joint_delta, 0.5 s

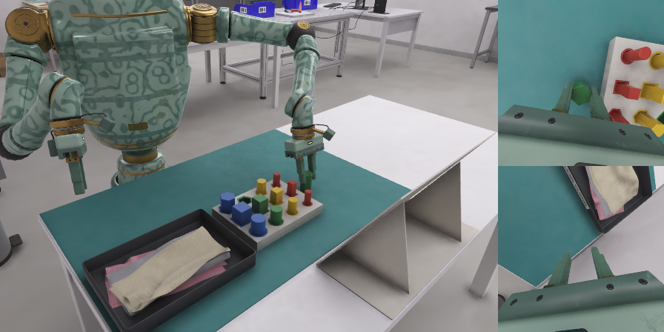R joints 40 17 -30 116 135 157 61, 496 -158 906, 34 0 -94, 94 0 34, 39. L joints 87 73 -108 101 83 -61 71, 472 440 801, 25 7 -97, 27 -96 1, 29. Torso joints 297. Base. Camera 1296 -50 1367, -82 30 -49, 34 94 1

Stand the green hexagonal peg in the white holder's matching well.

L558535537561573395492471 B500500500
